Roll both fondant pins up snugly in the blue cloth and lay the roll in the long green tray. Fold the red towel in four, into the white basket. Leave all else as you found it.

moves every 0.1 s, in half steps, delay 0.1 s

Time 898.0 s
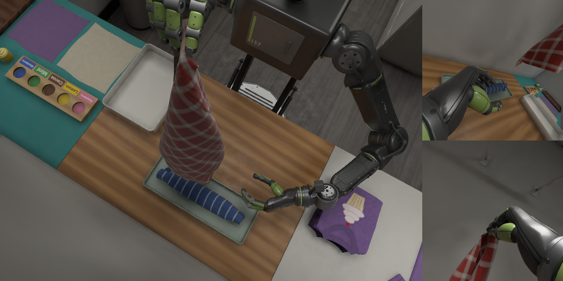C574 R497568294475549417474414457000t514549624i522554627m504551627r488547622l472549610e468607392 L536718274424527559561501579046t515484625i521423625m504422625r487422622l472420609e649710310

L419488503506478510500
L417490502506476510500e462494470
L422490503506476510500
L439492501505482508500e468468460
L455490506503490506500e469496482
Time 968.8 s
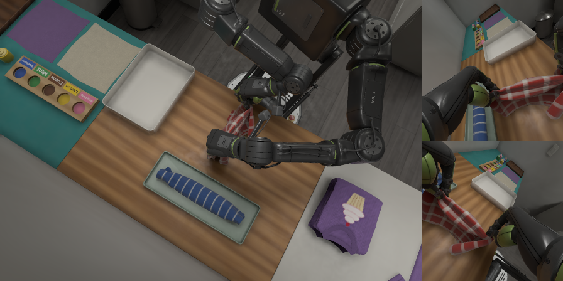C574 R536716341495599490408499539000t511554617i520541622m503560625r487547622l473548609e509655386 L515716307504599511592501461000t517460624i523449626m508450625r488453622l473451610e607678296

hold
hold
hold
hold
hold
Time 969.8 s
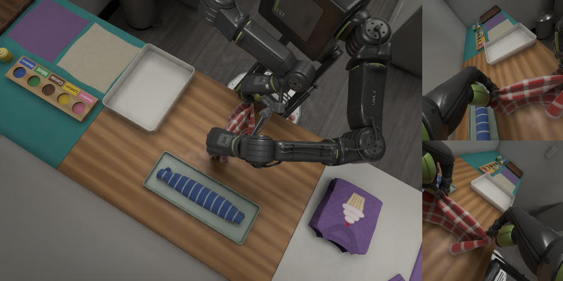C574 R536710341494599490408499539000t511554617i520541622m503560625r487547622l473548609e509652387 L514710307504599511592501461000t517460624i523449626m508450625r488453622l473451610e607676296

R501470505e504476505 L499468502
R501484503e503486502 L499484502
R501494503
hold
hold
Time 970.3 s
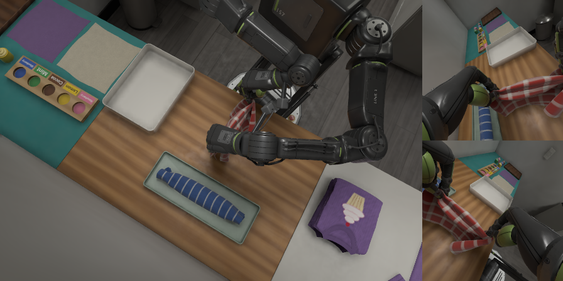C574 R537704341495599490408499539000t511554617i520541622m503560625r487547622l473548609e510645388 L514704307504599511592501461000t517460624i523449626m508450625r488453622l473451610e606673295

hold
hold
hold
hold
hold
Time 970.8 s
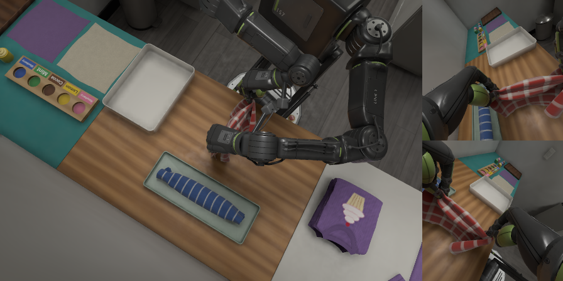C574 R537704341494599490408499539000t511554617i520541622m503560625r487547622l473548609e510645388 L514704307504599511592501461000t517460624i523449626m508450625r488453622l473451610e606673295

L499496502
hold
hold
hold
hold
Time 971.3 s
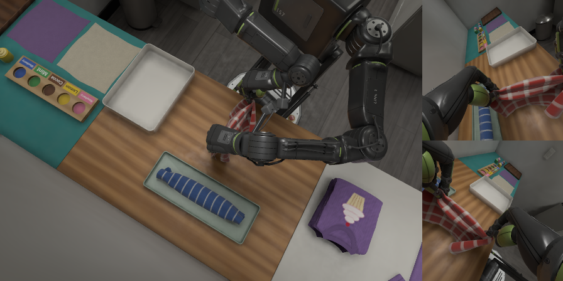C574 R537704341494599490408499539000t511554617i520541622m503560625r487547622l473548609e510646388 L514704307504599511592501461000t517460624i523449626m508450625r488453622l473451610e606673295

hold
hold
hold
L501490503
L500482504
L501470505
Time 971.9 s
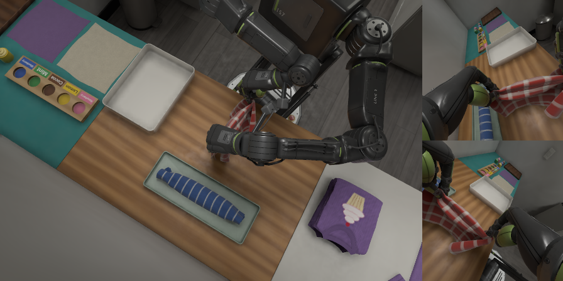C574 R537704341494599490408499539000t511554617i520541622m503560625r487547622l473548609e510646388 L514704307504599511592501461000t517460624i523449626m508450625r488453622l473451610e606673295

L503458506
L504452509
L505452512
L505452515
L507458516
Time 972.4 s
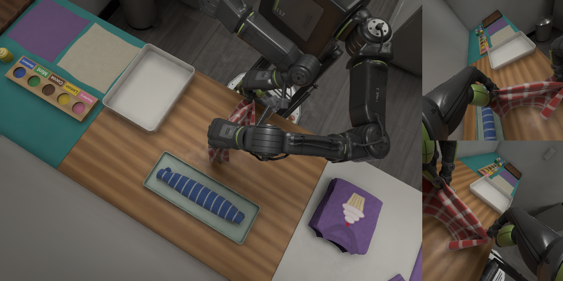C574 R537704341495599490408499539000t511554617i520541622m503560625r487547622l473548609e510645388 L515694308504599511592501461000t517460624i523450626m508450625r488453622l473451610e605669295

L505466512
L504476509
hold
L501494503
hold
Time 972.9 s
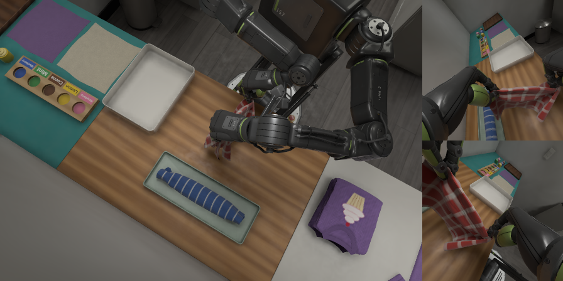C574 R537704341495599490408499539000t511554617i520541622m503560625r487547622l473548609e510645388 L516687310504599511592501461000t517460624i523450626m508450625r488453622l473451610e605666295

hold
hold
hold
hold
hold
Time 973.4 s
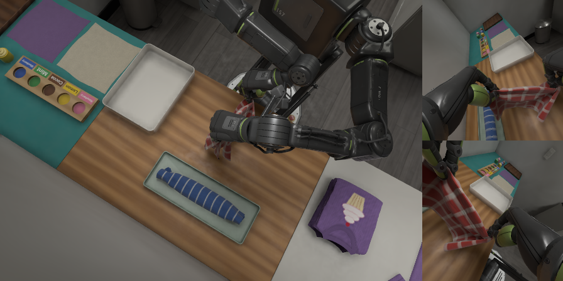C574 R537704341495599490408499539000t511554617i520541622m503560625r487547622l473548609e510645388 L516687310504599511592501461000t517460624i523450626m508450625r488453622l473451610e605666295

hold
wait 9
R500498504500496500500 L499500502
R500498504500490500500 L497506501
R501498503501482498500 L497514498
R501498503501476498500 L498518496
